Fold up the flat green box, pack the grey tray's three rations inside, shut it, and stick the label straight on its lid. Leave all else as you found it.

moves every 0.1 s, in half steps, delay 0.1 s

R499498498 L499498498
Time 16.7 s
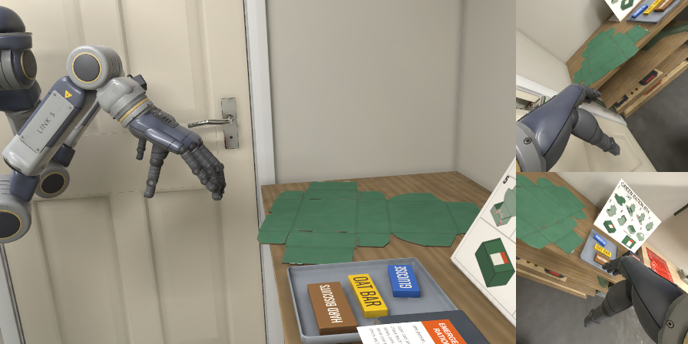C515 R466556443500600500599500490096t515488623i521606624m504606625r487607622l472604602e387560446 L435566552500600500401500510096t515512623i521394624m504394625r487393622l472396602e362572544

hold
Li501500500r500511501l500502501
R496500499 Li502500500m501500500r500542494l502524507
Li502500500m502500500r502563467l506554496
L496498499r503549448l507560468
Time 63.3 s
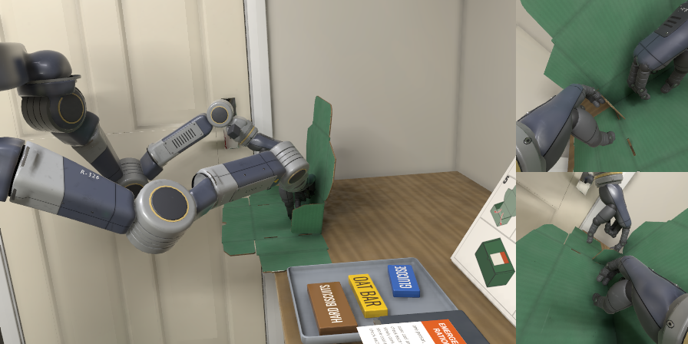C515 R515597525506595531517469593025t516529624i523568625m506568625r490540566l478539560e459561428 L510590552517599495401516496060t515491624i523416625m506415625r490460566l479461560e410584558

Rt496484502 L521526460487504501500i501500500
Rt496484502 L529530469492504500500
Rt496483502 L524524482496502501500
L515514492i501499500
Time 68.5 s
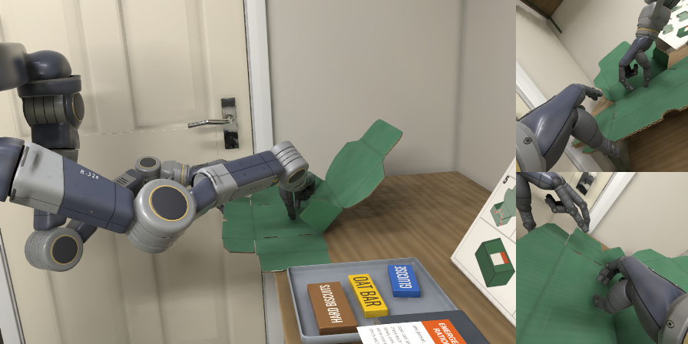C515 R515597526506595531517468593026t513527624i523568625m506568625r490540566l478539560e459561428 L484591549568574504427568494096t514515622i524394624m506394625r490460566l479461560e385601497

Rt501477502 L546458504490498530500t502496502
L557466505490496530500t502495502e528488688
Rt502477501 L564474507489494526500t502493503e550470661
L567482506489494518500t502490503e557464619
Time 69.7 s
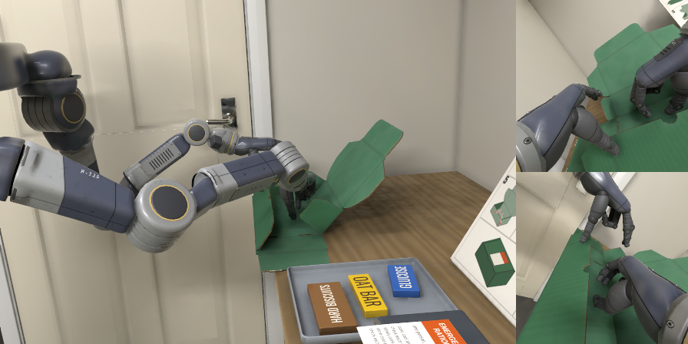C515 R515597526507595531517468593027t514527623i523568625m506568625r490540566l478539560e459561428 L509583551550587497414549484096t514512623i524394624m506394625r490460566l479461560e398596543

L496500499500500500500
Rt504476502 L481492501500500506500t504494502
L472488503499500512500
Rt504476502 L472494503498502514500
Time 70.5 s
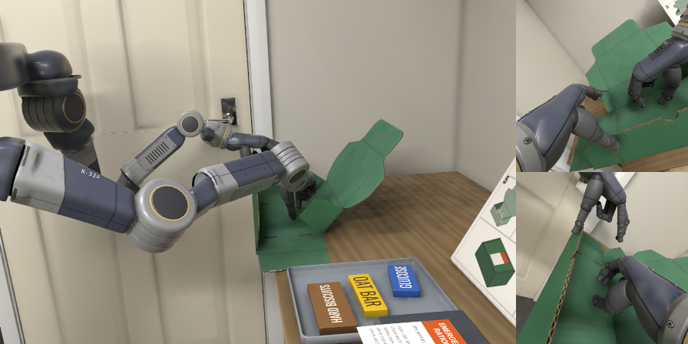C515 R515597526507595531517468593027t515527624i523568625m506568625r490540566l478539560e459561428 L502582551540591496409539485096t517509624i524394624m506394625r490460566l479461560e398594546

L476514498501504504500t499500500
L472510497496506501500t498502499
L463508498488510497500
L456506501482514491500t499503499
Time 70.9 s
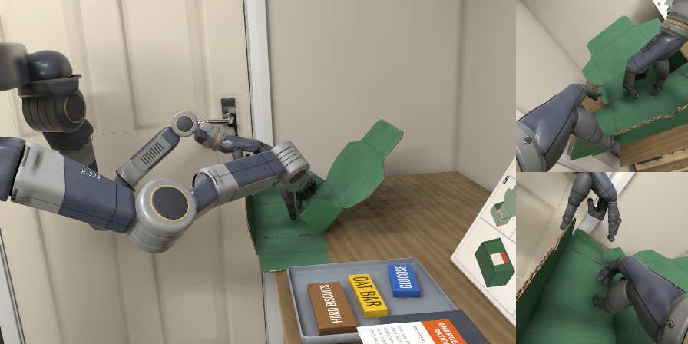C515 R515597525507595531517468593027t515527624i523568625m506568625r490540566l478539560e459561428 L496584551537593494407536488096t517509624i524394624m506394625r490460566l479461560e395596543

L465502501484510489500
Rt504475502 L484498500491504494500
L496500499498502499500e495498505
hold
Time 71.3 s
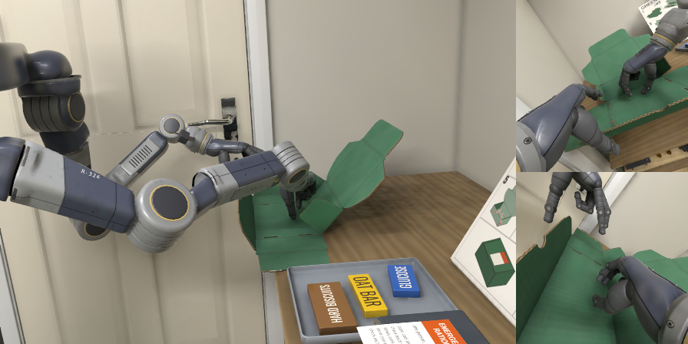C515 R515597525507595531517468593027t515527624i523568625m506568625r490540566l478539560e459561428 L489585550542589482409541490096t515512623i524394624m506394625r490460566l479461560e389599536

hold
hold
R493528494
R495514495
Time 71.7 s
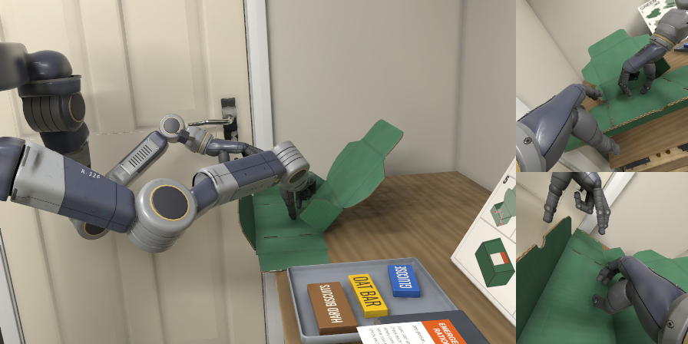C515 R515597526506595531517468593027t515526624i523568625m506568625r490540566l478539560e459561428 L489585550541589482409540491096t515512623i524394624m506394625r490460566l479461560e389599537

R495502496499498502500
R495490495e506492493 L499498498
R496474491t502484500
R499454489500502500500t500494499
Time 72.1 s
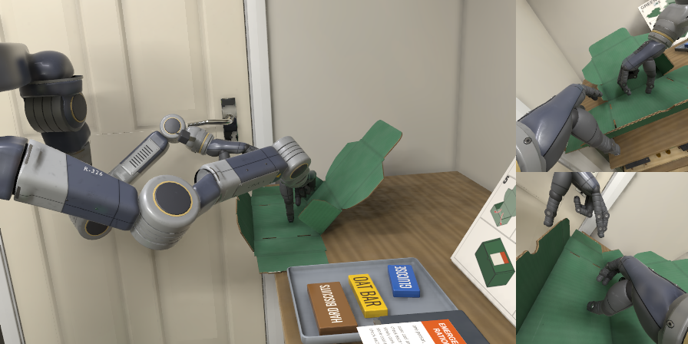C515 R515595526505595530516469594047t519507626i523568625m506568625r490540566l478539560e460560428 L490585550541589482409540491096t515512623i524394624m506394625r490460566l479461560e389599537

R495426488t497514499
R493414481501502498500t496519499
R498426468495498495500t497516499
R506446456489494493500t499509499
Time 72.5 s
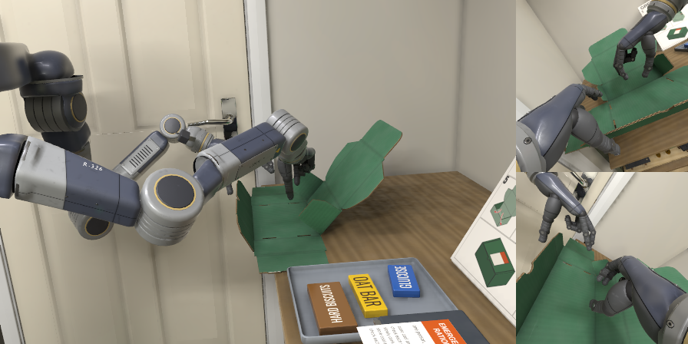C515 R515580522507595530517469594035t516519625i523568625m506568625r490540566l478539560e462556423 L490585550541589482409540491096t515512623i524394624m506394625r490460566l479461560e389599537

R515468444486488490500
R520486433483482487500
R524496426479478484500e511472474
R526502426479478484500
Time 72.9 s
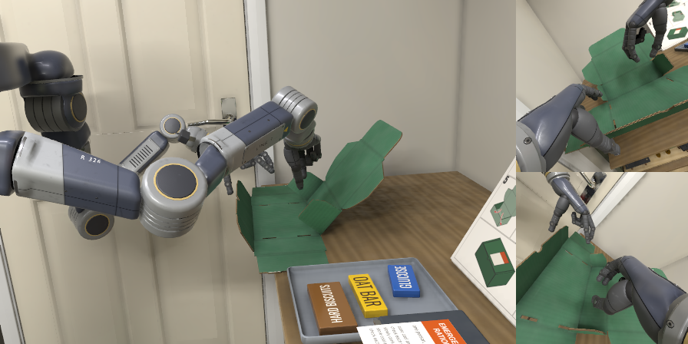C515 R519574509513597520504480598029t515525624i523568625m506568625r490540566l478539560e465551418 L490585550541589482409540491096t515512623i524394624m506394625r490460566l479461560e389599537

R524512436483482487500
R519518451486486490500
R512512472491492494500
hold
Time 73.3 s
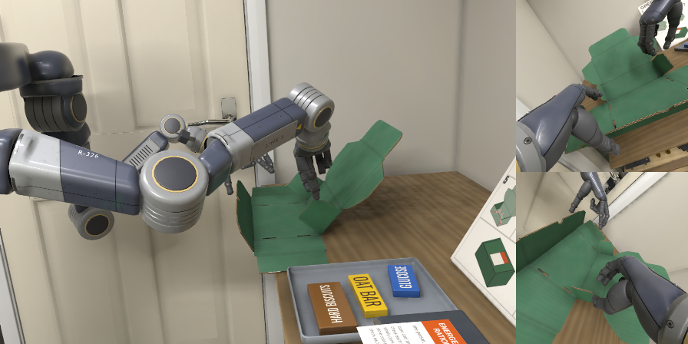C515 R525577497520597510490492599029t515525624i523568625m506568625r490540566l478539560e467547414 L490585550541589482409540491096t515512623i524394624m506394625r490460566l479461560e389599537

hold
R496500499
R496502499t500503500i500497500m500496500
R499514498t500504500m500495500
R501526496i500496500m500495500
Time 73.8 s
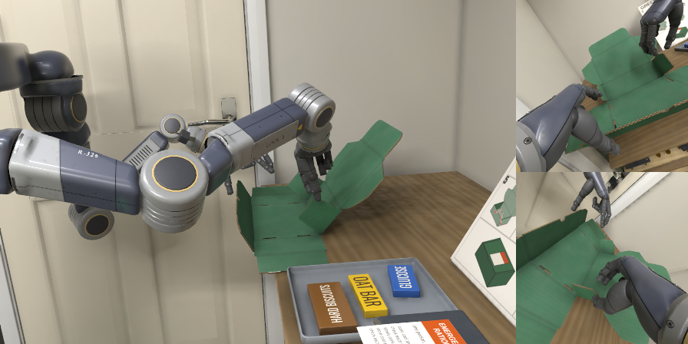C515 R525577496521597510490492599027t515525624i523568625m506568625r490540566l478539560e467547414 L490585550541589482409540491096t515512623i524394624m506394625r490460566l479461560e389599537

R501532496500498500500t499504500i500496500m500495500
R501530496t499504500i500496500m500495500
R501522496t500504500i500496500m500495500
R501510498t500504500i500496500m500495500
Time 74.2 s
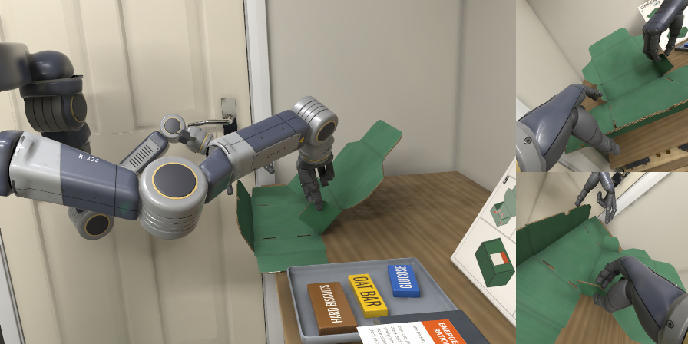C515 R526584496520597510489492599016t515530624i523562625m506561625r490540566l478539560e466550414 L490585550541589482409540491096t515512623i524394624m506394625r490460566l479461560e389599537

R498502499t500504500i500496500m500495500
R496500499t500504500i500496500m500495500
Rt500504500i500496500m500495500
Rt500504500i500496500
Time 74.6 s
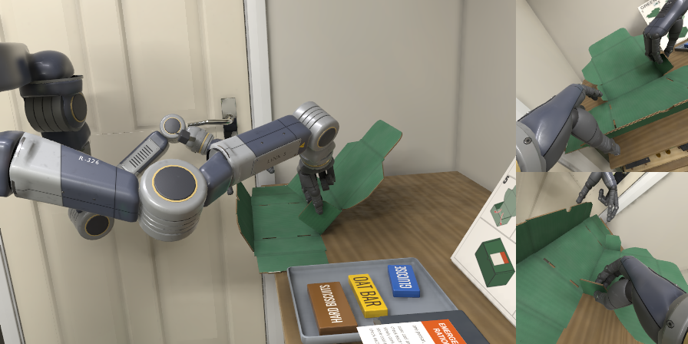C515 R526585496520597510489492599006t515535624i523557625m506554626r490540566l478539560e466551415 L490585550541589482409540491096t515512623i524394624m506394625r490460566l479461560e389599537

R497504497i500496500m500499499
R493510496t500499500i500495500
R486514496501500498500t501513495i499495498m499492496r500500499l501500499
R480514497499500496500t504527488i497490495m499486493r500500497l501500497
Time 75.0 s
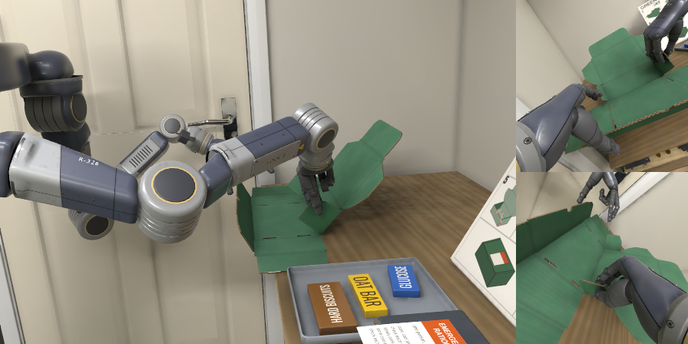C515 R526586496520597510489492599001t515537625i524553626m506553625r490540566l478539560e466552414 L490585550541589482409540491096t515512623i524394624m506394625r490460566l479461560e389599537

R474514497500500494500t506537480i496486492m499482490
R472516497t506535481r500500497l501500497e492520475
R474520495499500496500t506534482i499485492r500500497
R476524496499500496500r500500497l500500498
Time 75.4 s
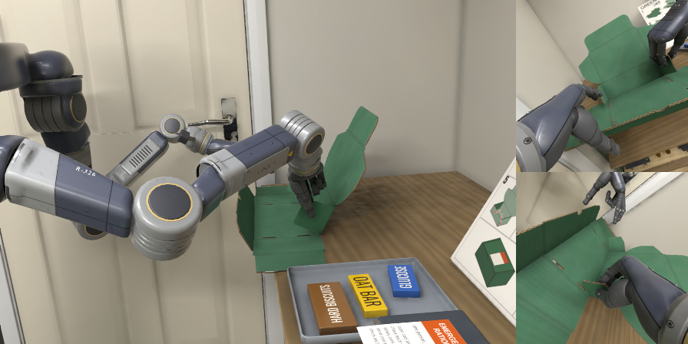C515 R521588496524596510489492599000t513540623i518552624m505551625r490540563l479539557e464556409 L489585550541589482409540491096t515512623i524394624m506394625r490460566l479461560e389599537

R476526496499500498500i502484492r500500497l500500498
R479530494499500498500
R485532494r500501497l500501498
R489532495i495487493l500501498
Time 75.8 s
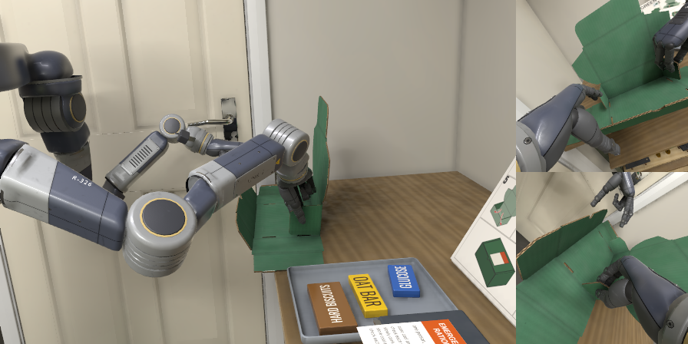C515 R516592496529595511488493599000t514540623i525551624m505551625r490540559l479539554e462560406 L489585550541589482409540491096t515512623i524394624m506394625r490460566l479461560e389599537

R495526496499500502500
R495526496
Rr499501499l500501499
hold
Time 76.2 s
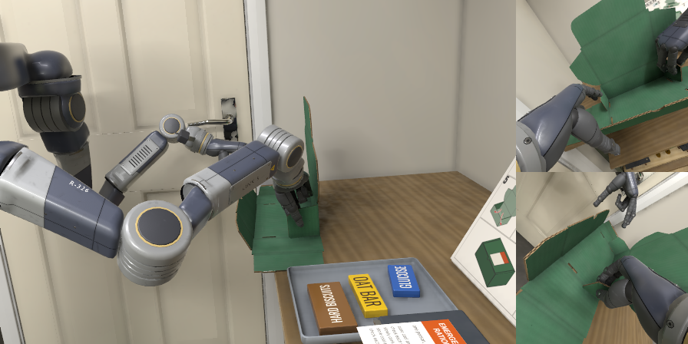C515 R515593495530595512488492599000t512540623i523551624m505552625r490541557l479540552e461562404 L489585550541589482409540491096t515512623i524394624m506394625r490460566l479461560e389599537

L504500501499500502500
Ri497486493r500502499 L528500505499500512500
L549502509500500523500
L549504509500500529500
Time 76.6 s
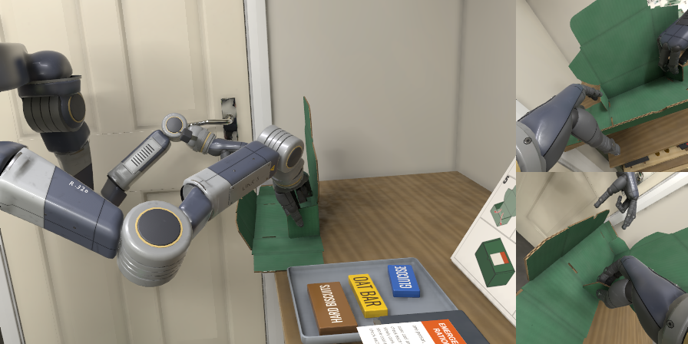C515 R515593495530595512488492599000t512540623i523551624m505552625r490542556l478541551e461562405 L492585551538591481407537491096t515512623i524394624m506394625r490460566l479461560e391597542

L537506508502498532500
L522506502504498532500
L513508497508500533500t499499500
L509508498512500532500
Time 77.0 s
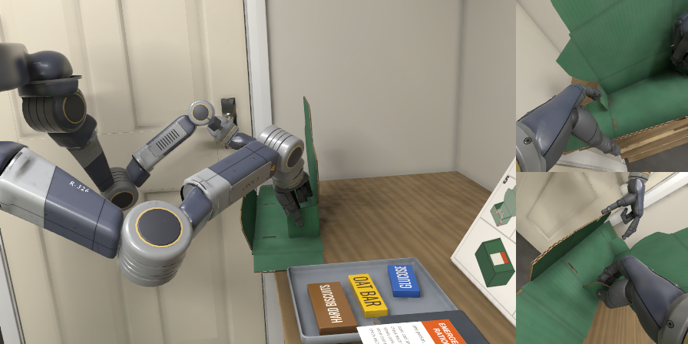C515 R515593495530595512488492599000t512540623i523551624m505552625r490543556l478541551e461562404 L499587552515597482401514490096t516513623i524394624m506394625r490460566l479461560e403587557

L507510498516500531500
L507512496516502533500
L511512497513504535500e554448521
L511512497511504534500t500498501
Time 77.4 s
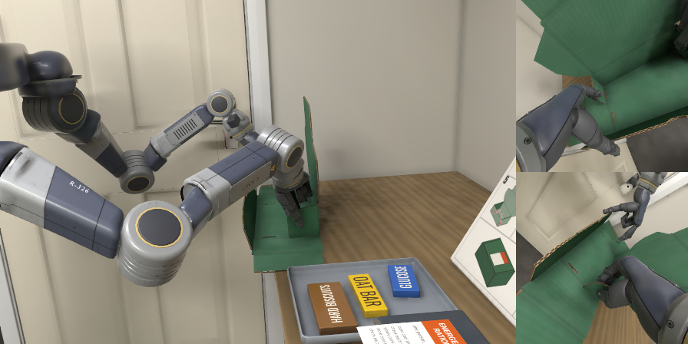C515 R515593495530595512488492599000t512540623i523551624m505552625r490543556l478541551e461562404 L500589552490599492401489491096t515513622i524394624m506394625r490460566l479461560e414577564

L511514497511504534500
L514514495512504532500
L514514495514504531500t501496501
L509514496517504523500
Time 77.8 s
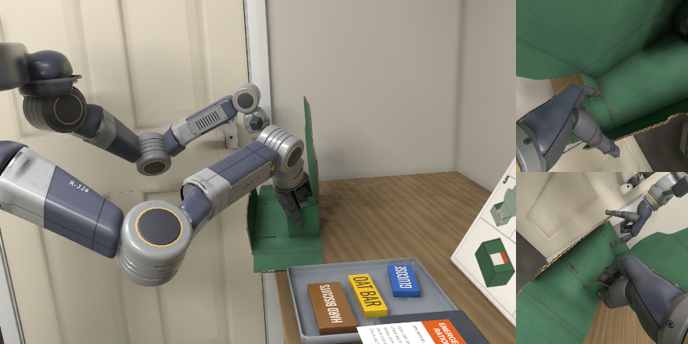C515 R515593496530595512488492599000t512540623i523551624m505552625r490543556l478541551e461562404 L501592552464593501407465492096t514515622i524394624m506394625r490460566l479461560e427567565

L505514495515506514500t502495501
L501518496511504507500
L499524496t502496501
L499526496501502504500m502499500
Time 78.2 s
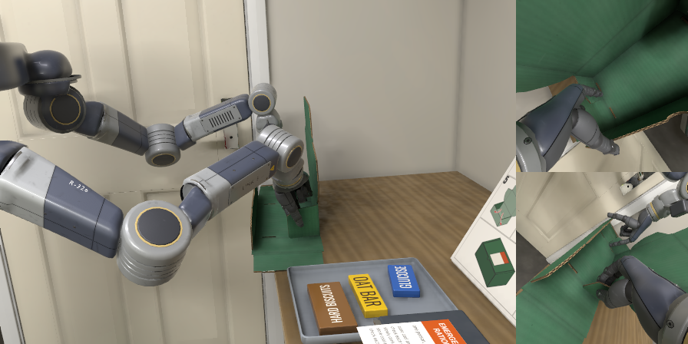C515 R515593495530595512488492599000t512540623i523551624m505552625r490543556l478541551e461562405 L502593553454588511411455490096t515511623i525395624m505394625r490460566l479461560e433562564

Li498499500
Li497498499
Lt502497500i497497499m503498499
hold
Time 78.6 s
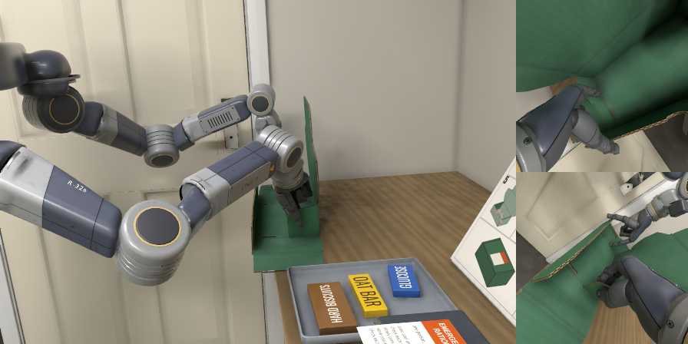C515 R515593495530595512488492599000t512540623i523551624m505552625r490543556l478541551e461562405 L503593552456589511410457490096t515511623i525396625m505395626r490460566l479461560e432563563

Lm504498499
Li497496498
hold
Lt502500501i497495498m504497500
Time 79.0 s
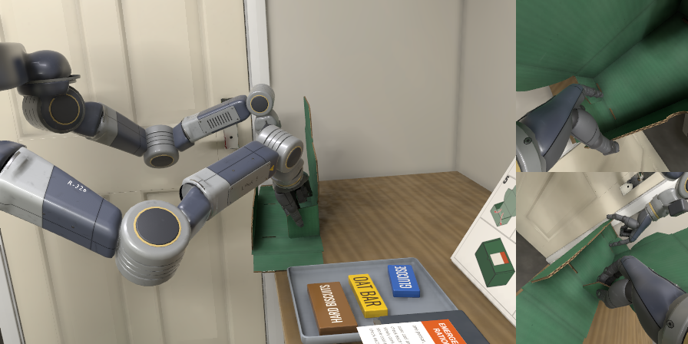C515 R515593495530595512488492599000t512540623i523551624m505552625r490543556l478541551e461562405 L503593552456589510410457490096t515509623i525397625m506395625r490460566l479461560e432563564

Li496494498m504497500
Lt502498501i496493498
Li496493497
Li496493497
Li495492497m504496500
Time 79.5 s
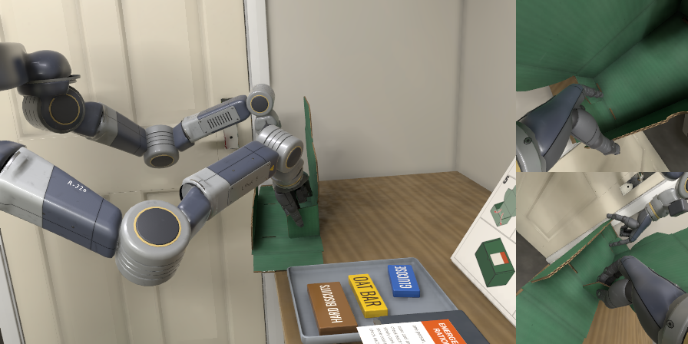C515 R515593495530595512488492599000t512540623i523551624m505552625r490543556l478541551e461562405 L503593552456589510410457490096t516511623i525397625m506394625r490460566l479461560e432563564

hold
Li495491496m505496499
Lt501498500m505496499
hold
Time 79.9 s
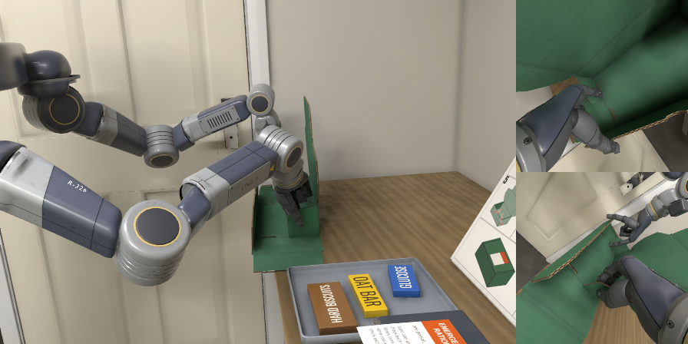C515 R515593495530595512488492599000t512540623i523551624m505552625r490543556l478541551e461562405 L503593552456589510410457490096t516510623i525396625m506394625r490460566l479461560e432563564

hold
Li494491496
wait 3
Li494492496
Lt500499500
